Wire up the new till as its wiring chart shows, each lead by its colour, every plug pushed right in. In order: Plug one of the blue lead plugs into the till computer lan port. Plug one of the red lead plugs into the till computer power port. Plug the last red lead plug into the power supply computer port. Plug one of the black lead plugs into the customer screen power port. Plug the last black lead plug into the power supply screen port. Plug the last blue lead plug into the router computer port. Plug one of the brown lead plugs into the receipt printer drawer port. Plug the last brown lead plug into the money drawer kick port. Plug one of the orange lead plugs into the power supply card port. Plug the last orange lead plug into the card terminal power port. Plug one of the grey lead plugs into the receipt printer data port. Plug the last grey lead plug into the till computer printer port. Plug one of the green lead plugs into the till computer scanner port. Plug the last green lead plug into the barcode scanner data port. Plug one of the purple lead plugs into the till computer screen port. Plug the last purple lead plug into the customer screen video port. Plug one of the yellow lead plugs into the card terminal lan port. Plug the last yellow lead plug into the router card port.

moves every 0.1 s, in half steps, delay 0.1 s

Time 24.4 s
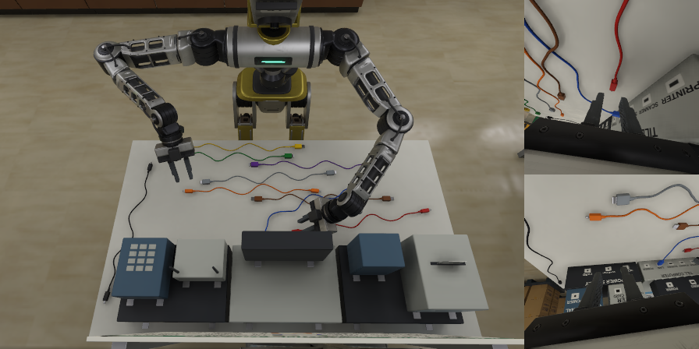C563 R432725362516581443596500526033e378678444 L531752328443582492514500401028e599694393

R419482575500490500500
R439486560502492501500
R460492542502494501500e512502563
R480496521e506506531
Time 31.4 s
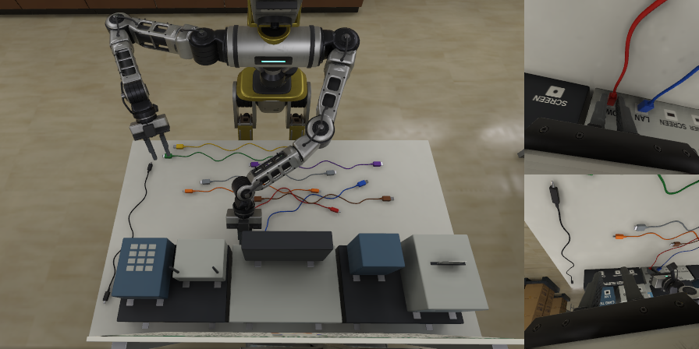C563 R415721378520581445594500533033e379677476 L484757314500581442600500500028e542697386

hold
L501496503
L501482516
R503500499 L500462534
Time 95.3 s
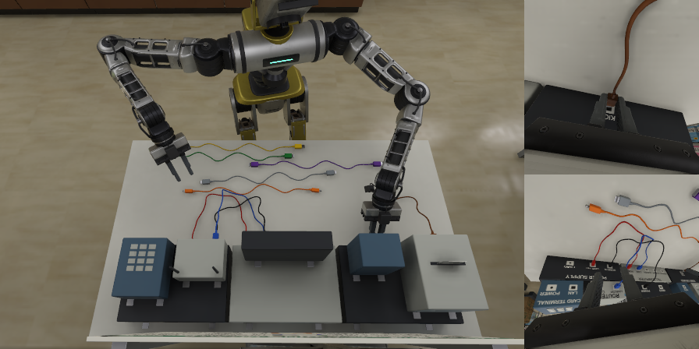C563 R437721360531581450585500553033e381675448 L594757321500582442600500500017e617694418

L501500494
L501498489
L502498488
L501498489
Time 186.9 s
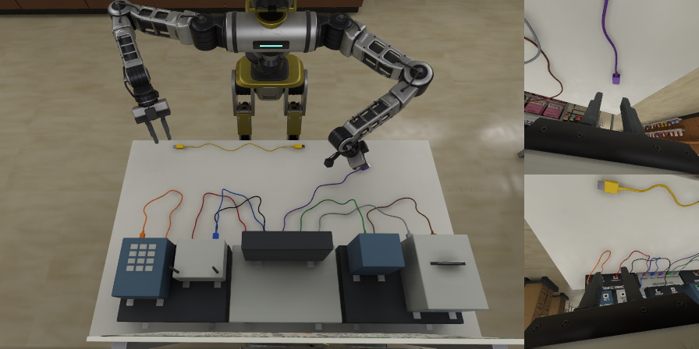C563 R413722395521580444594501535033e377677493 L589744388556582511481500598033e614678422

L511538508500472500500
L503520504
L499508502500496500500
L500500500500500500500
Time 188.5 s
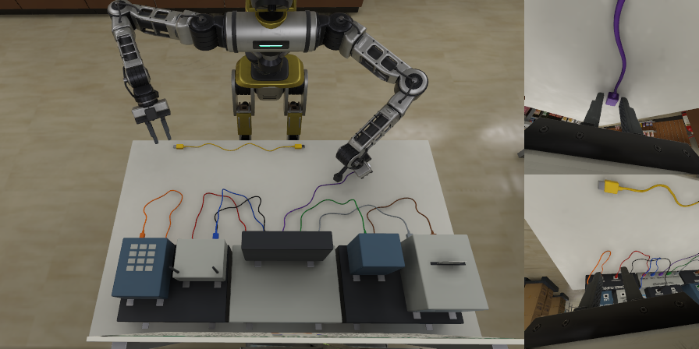C563 R413723395521580444594501535033e377677493 L596762391552582524458500591017e614686423

hold
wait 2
L497478496500506500500
L491454491500512500500
L479436480500530500500
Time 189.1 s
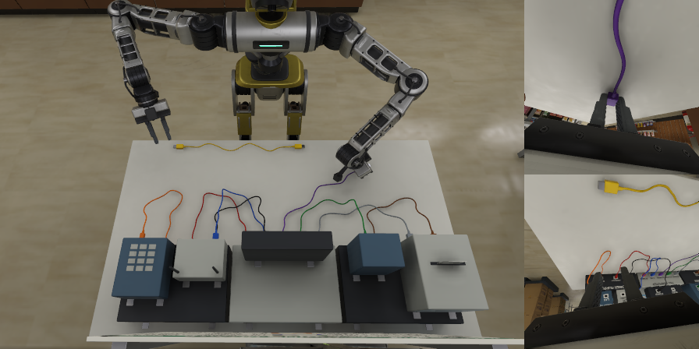C563 R413723395521580444594501535033e377677493 L596761391552582523460500592017e614685423

L468430467500548500500
L454432451500558500500
Re502500501 L445438441501560498500e474464473
L437448435499562497500e467466469
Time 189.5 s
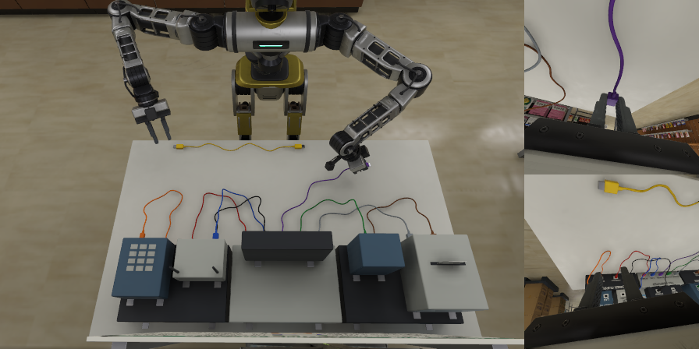C563 R413723395521580444594501535033e377677493 L591748385556582509485500599017e613679422

L430456431498564499500e464474470
L425466428500564500500e463478471
L421474431500562500500e464480474
L416484433500562500500e461486475
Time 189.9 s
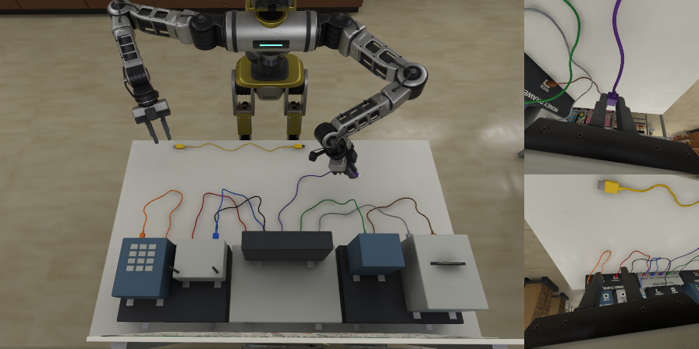C563 R413723395520580444594501535033e377677493 L574737369554582479537500593017e606673415

L414490432500564500500
L410494434500564500500
L410492434499562502500
L409490436499562502500e466494482
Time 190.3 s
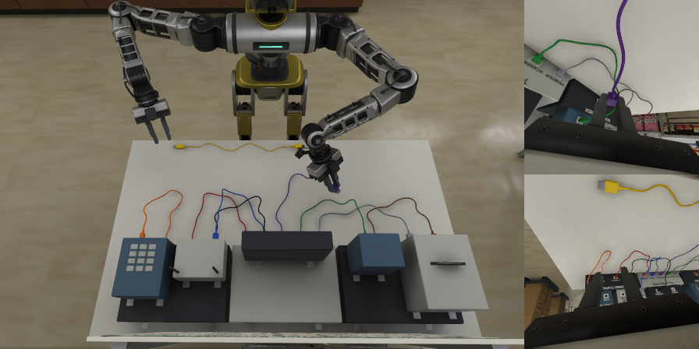C563 R413722395521580444594501535033e377678493 L558734356541582459571499570017e597671409

L410488434499564502500e465490484
L411484433500564500500
L417484431500560500500
L438494420499546502500
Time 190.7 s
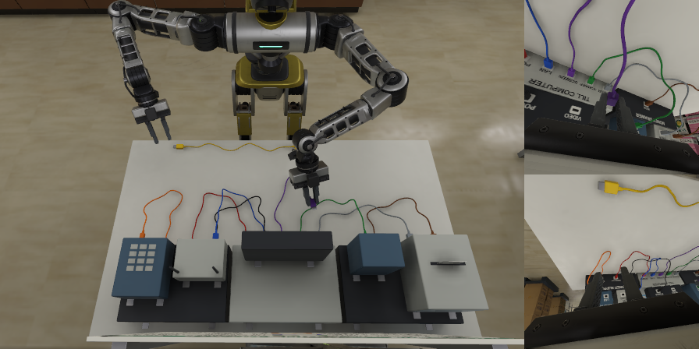C563 R413723395521580444594501535033e377678493 L536731340515582444597499524017e589670406

L465508413499528502500
L487514427499512502500
L498514449
L503508472
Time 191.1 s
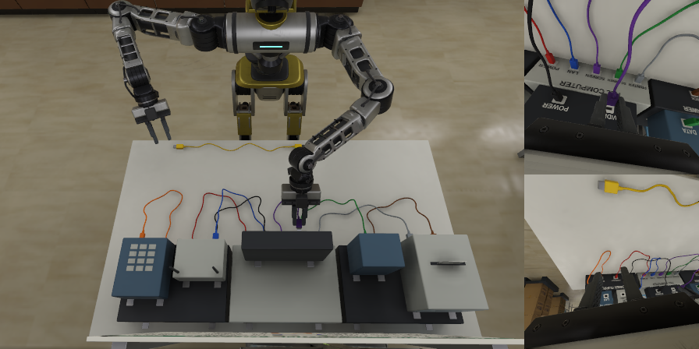C563 R413723395520580444594501535033e377678493 L527731323501582442600499500017e579674402

hold
hold
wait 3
L501500498
hold
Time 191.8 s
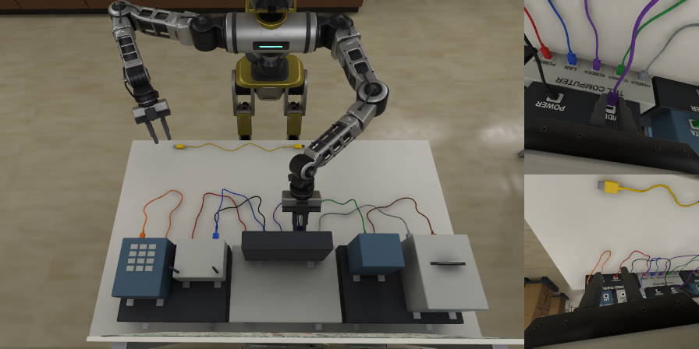C563 R413723395521580444594501535033e377678493 L527732320500581442600500500017e577676401

hold
hold
L501500498
L501500494e496492500
L501498489502502501500
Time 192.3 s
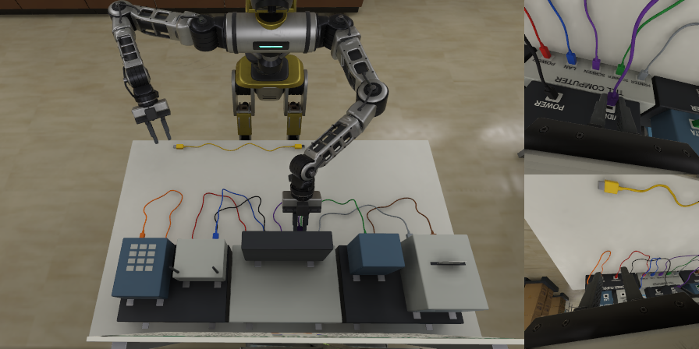C563 R413723395521580444594501535033e377678493 L527733319500582442600500500017e577676401

L502496488
L501500489
L501500489
L501500489
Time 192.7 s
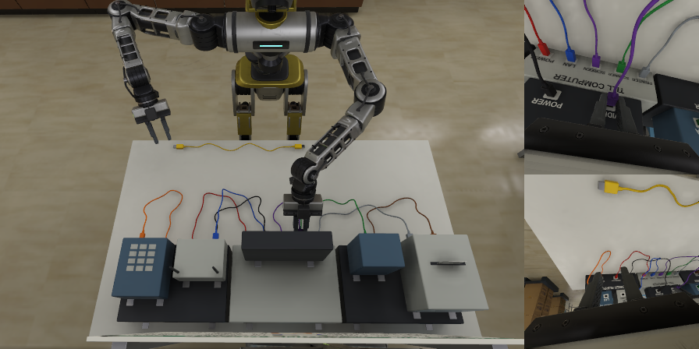C563 R413723395521580444594501535033e377677493 L528732317500582443600500500017e576675401

L499500488498500499500
L499500488
L500500487
L500500482497500501500
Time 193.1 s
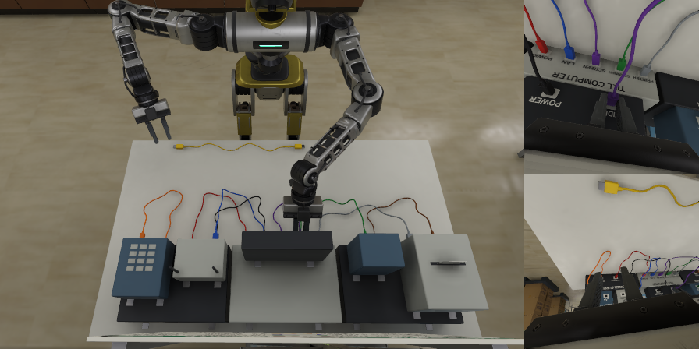C563 R413722395521580444594501535033e377677493 L528732315500582443600500500017e574676401

L500500479
L500500482
L500500487
hold
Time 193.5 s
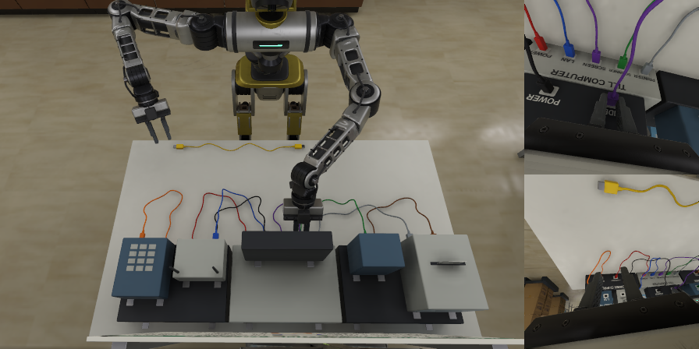C563 R413722395521580444594501535033e377677493 L528732313500582443600500500017e572677400

hold
L499500488496500500500
L501500485493500501500
L500500482
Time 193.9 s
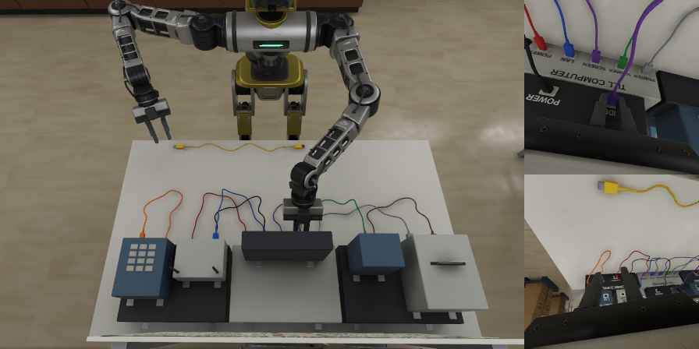C563 R413722395521580444594501535033e377677493 L528732313500582443600500500017e572677400

L500500482493500501500
hold
hold
R501514480500512500500 L500500491
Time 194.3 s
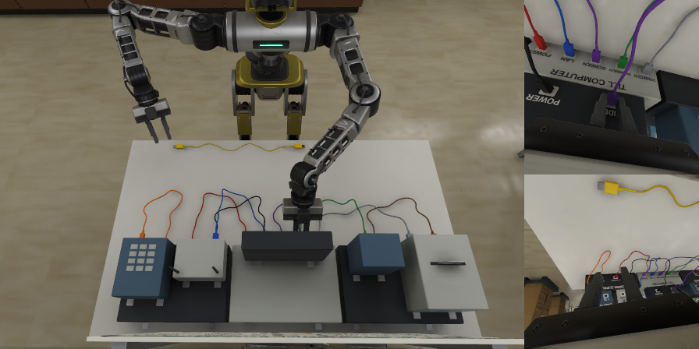C563 R413722395521580444594501535033e377677493 L528732313500581442600500501017e572677400

R504528459502528501500 L501500498496500500516
R508542438503544499500
R509552428503556499500 L500498504
R510554426500562500500 L501484516
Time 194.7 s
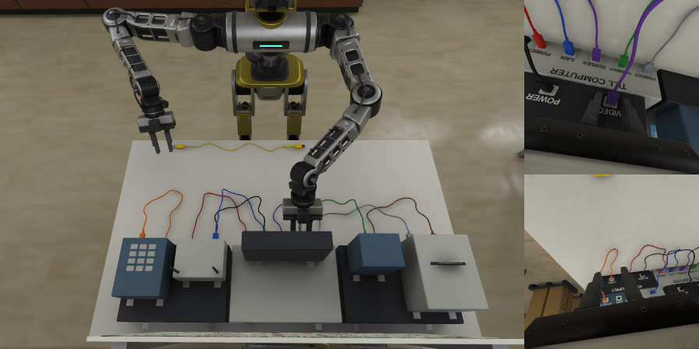C563 R414729385507581442599500512033e375677483 L528732313501580441600500501033e573676400

R511552436499566502500 L501468532498502499500
R511544463500568500500 L503460563500504500500
R510534494500568500500e525516407 L510460589500506500500e573462525
R509524530500568500500e524512429 L535472596500510500500e589468536
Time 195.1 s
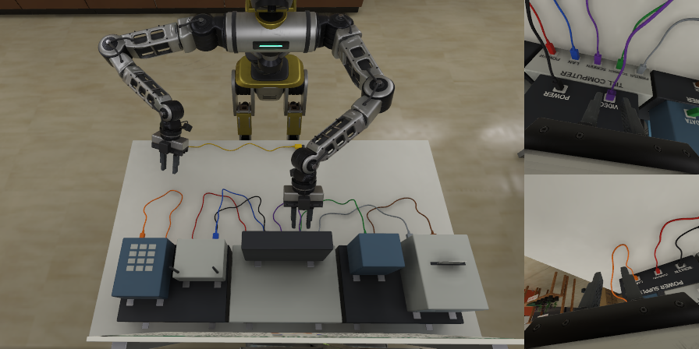C563 R417740374479581446593500464033e377681456 L528725323499580440600500498033e580672402

R509514559500568500500e521512448 L563488595502512501500e604478551
R510508587500568500500e514512465 L581498591502512501500
R512502606500568500500 L587500587503512499500
R511500617501568498500 L590500586503512499500
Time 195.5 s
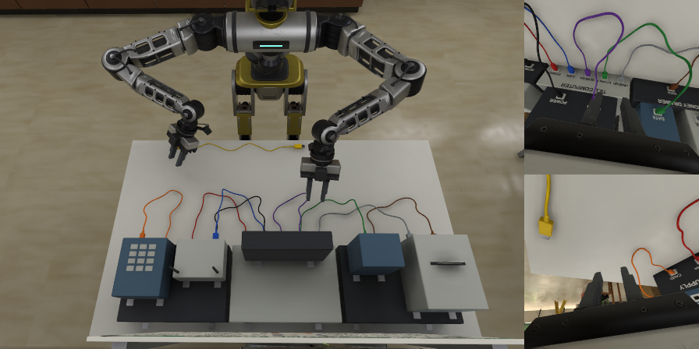C563 R419743389455581463564500423033e381684444 L542722343494580440599500490033e602667413

R510502614503568499500 L591500584503512499500
R504520590503564499500 L591500584501512498500
R496540563503558499500 L589502584501512498500
R492546536501546498500 L588502585502512501500
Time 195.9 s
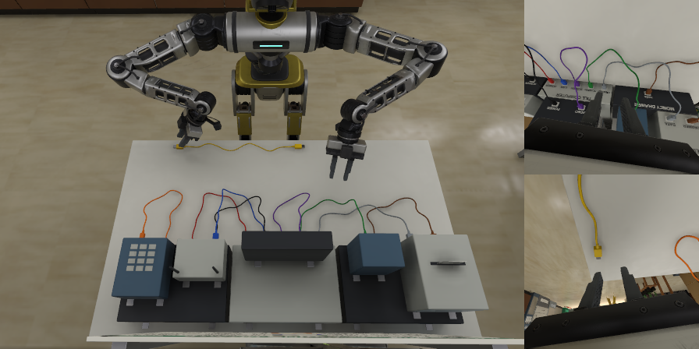C563 R420745410444582488521500402033e384688440 L561722362489580441598499481033e623670434

R492540516500532500500 L590502586502512501500
R495524504500516500500 L591500584501510498500
L589500584501510498500
L583500578501512498500
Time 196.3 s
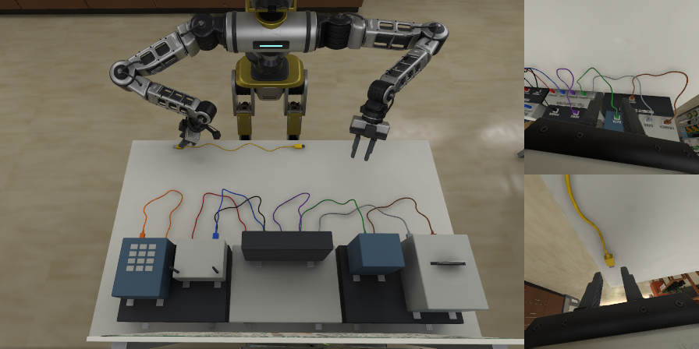C563 R419752413442582499501500400033e385692439 L580722380485580442596499473033e634676463

R500500500 L575502572503510499500e490540621
L559502556502508501500
L541500538500506500500
L524502519
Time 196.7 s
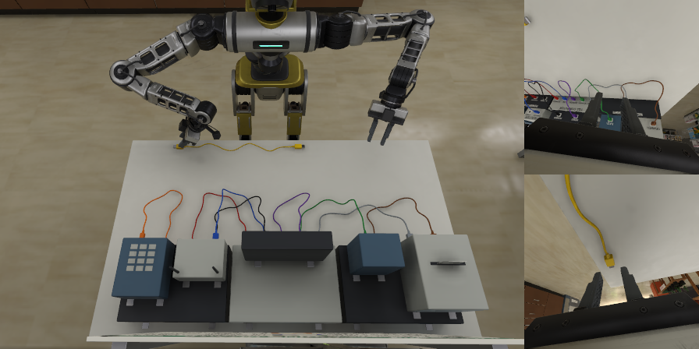C563 R419752413443582499501500400033e385692439 L594722394480580444594500466033e633684490

hold
L500500500
hold
L500500500
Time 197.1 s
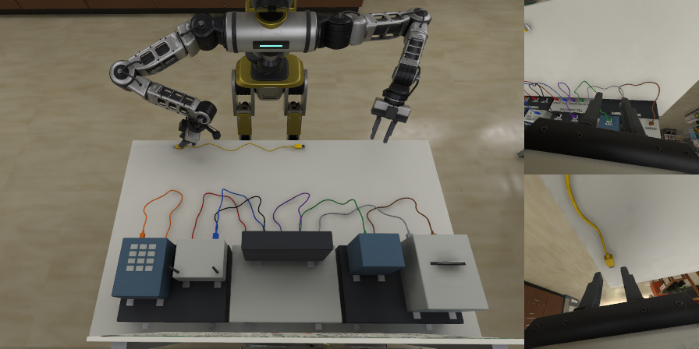C563 R419752413443582499501500400033e385692439 L596722396480581444594499466033e632685494

hold
hold
R499500497
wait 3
R492520502e498498504
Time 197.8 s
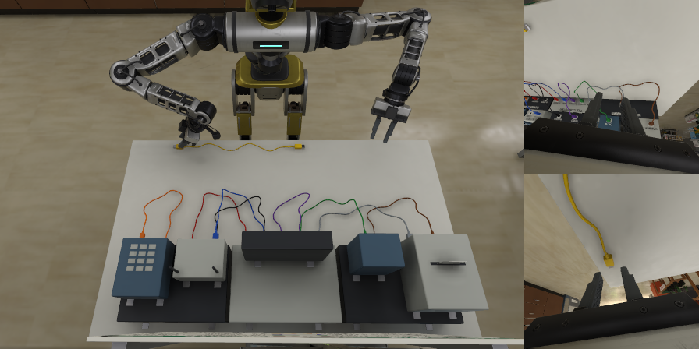C563 R419752413443582499501500400033e385692439 L596722396481581444594499466033e632685494

R484542505
R484548505500498500500
R489540503
R496524500
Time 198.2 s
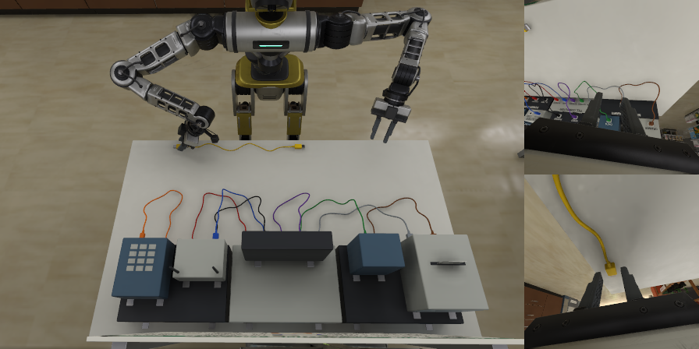C563 R416760414443582499502500400033e384693441 L596722396481581444594499466033e632685494

hold
hold
R500498500500500500467
hold
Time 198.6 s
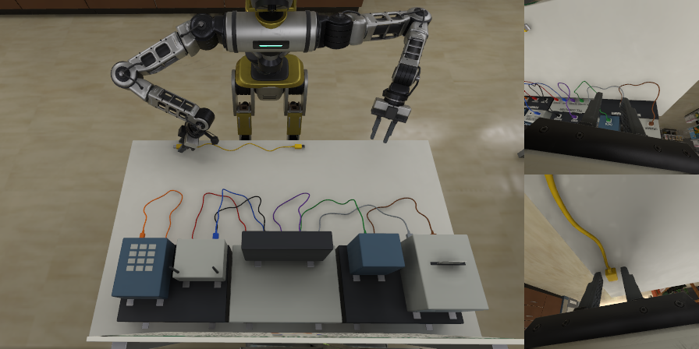C563 R416762414443582499502500400028e384694441 L596722396481581444594499466033e632685494

hold
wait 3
R500478496500496500500
R501452485500488500500
R503432461501468498500
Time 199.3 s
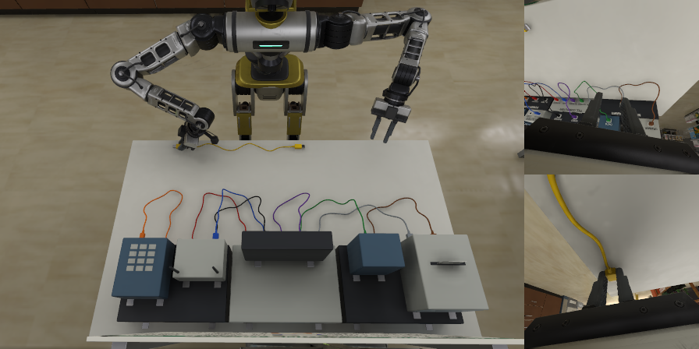C563 R416762414443582499502500400017e384693441 L596722396481581444594499466033e632685494

R502422433502450501500
R503430404500440500500
R504446386500436500500e496470498
R507456377500434500500e498472495
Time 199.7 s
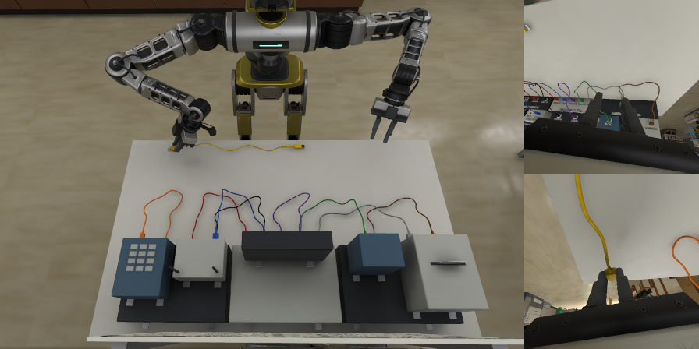C563 R416745400447582480535500406017e382687442 L596722396481581444594499466033e632685494

R508460373500434500500e502480492
R509462371498434499500e502480492
R508464373498434499500
R510462374498434499500
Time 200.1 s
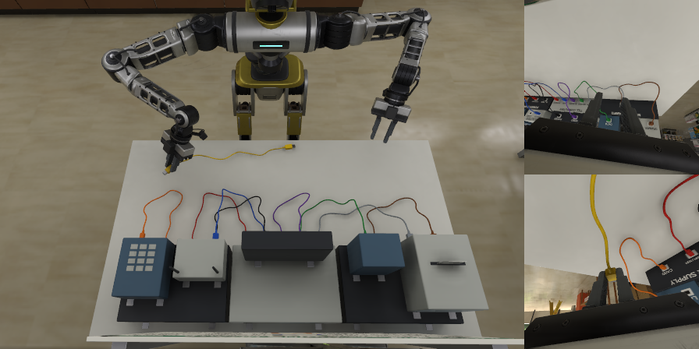C563 R418736372462582458575501434017e383682440 L596722396481581444594499466033e632685494

R512464375498434499500
R516476380498434499500
R521492384498438499500
R514508388498456499500e541500440
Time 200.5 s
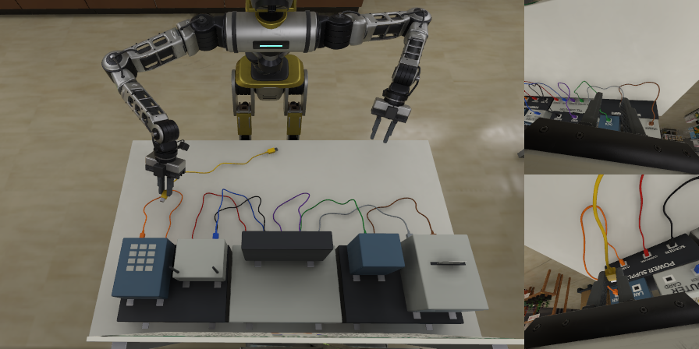C563 R420729349484582446596500471017e386680435 L596722396481581444594499466033e632685494

R508520396498474499500
R502520420
R500518445
R499510472
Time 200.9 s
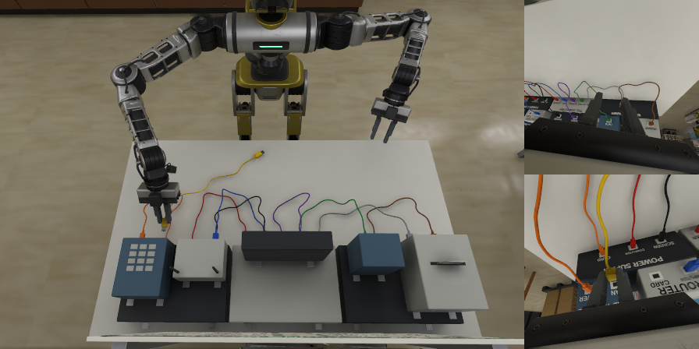C563 R422731324500582443600500500017e395681422 L596722395481581444594499466033e632686493

hold
hold
hold
hold
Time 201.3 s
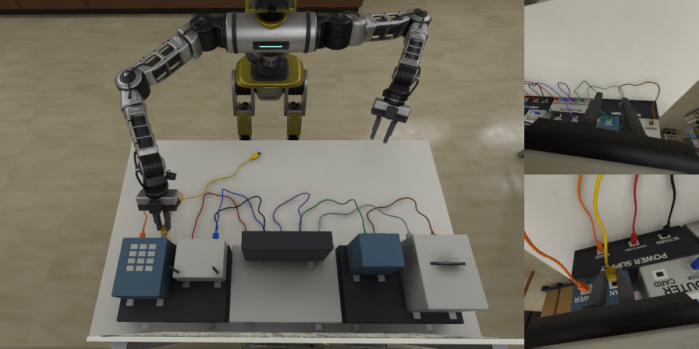C563 R422733321500582443600500500017e398682420 L596722396481581444594499466033e632686493

R500502500
R500502500
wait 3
R500498496
R500496491501498503500
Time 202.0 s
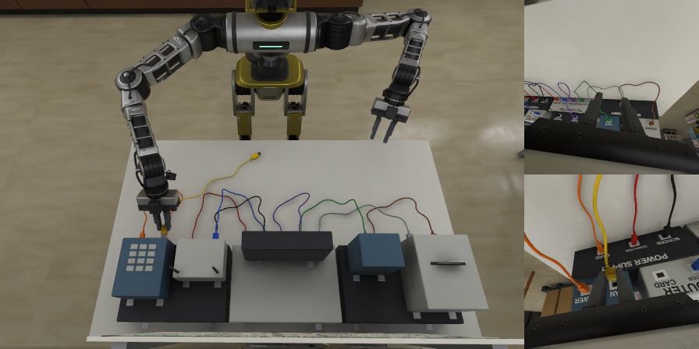C563 R422733321500582443600499500017e398682420 L596722396481581444594499466033e632686493

R501496489
R501496489499500502500
R501498489
R499500488
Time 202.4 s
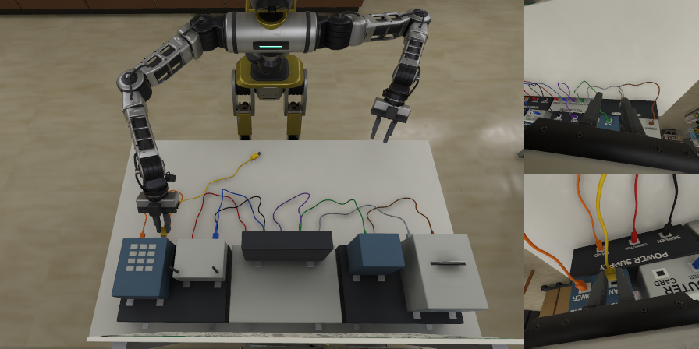C563 R422732319500582443600501500017e400682418 L596722396481581444594499466033e632686493

R499500488
R499500488498500499500
R499502488
R500500487
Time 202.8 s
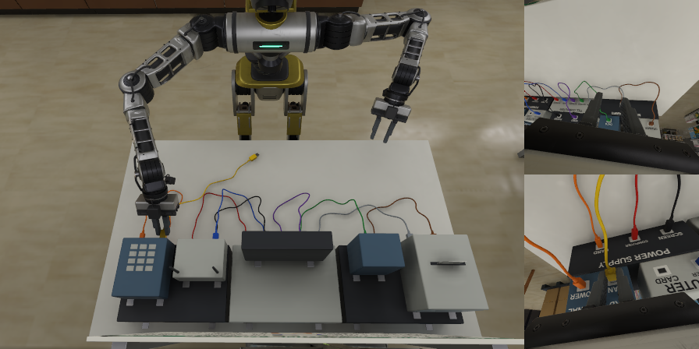C563 R422732316499582443600501500017e401682417 L596722396481581444594499466033e632686493

R501500485
R501500485
R500502482
R500502479496500500500
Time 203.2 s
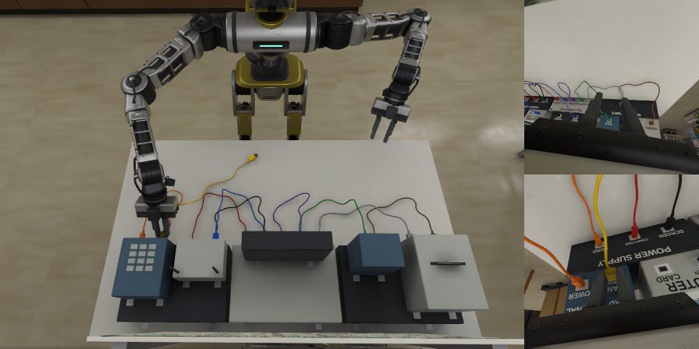C563 R422732315500582443600501500017e403682415 L596722396481580444594499466033e632686493

hold
R500502487
hold
hold
R501500494
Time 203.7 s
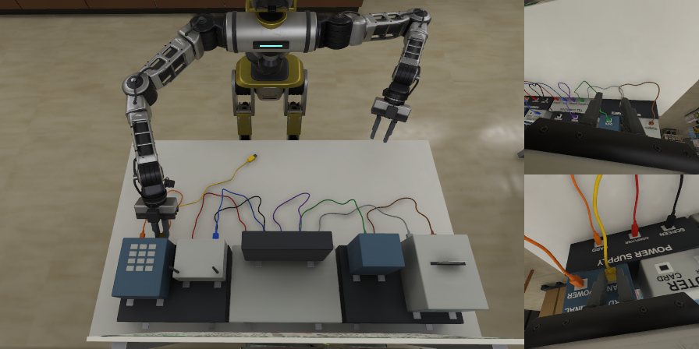C563 R422732314500582443600501500017e404683415 L596722396481580444594499466033e632686493

R501500498496500500516
R500500500
hold
R499500502500500500500
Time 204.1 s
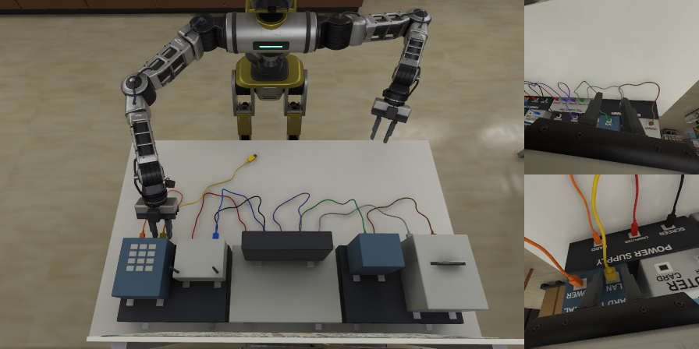C563 R422732314500581441600501500033e403683415 L596722395481581444594499466033e632686493

R501498503
R501482516
R501464537500494500500
R505458564500476500500
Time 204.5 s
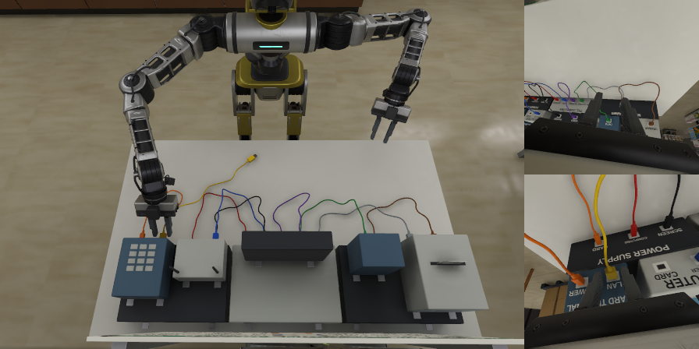C563 R422729316500581442600501501033e402682416 L596722395481581444594499466033e632686493

R512466584500456500500e436482566
R535486589500442500500
R559506586500434500500
R574522582502430501500
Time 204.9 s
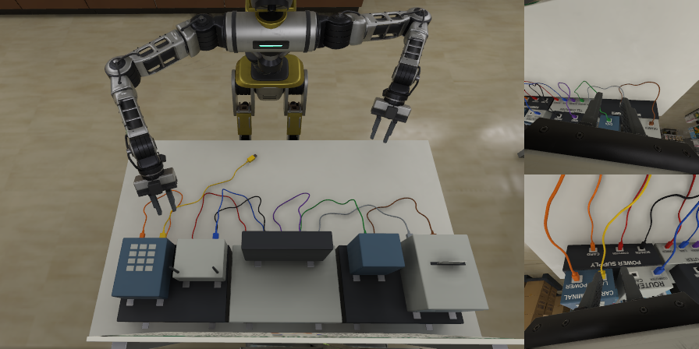C563 R427724334519581444594501534033e389679429 L596722396480581444594499466033e632685493

R580526579502430501500
R581528582502432501500
R581528582500432500500
R579530582500430500500
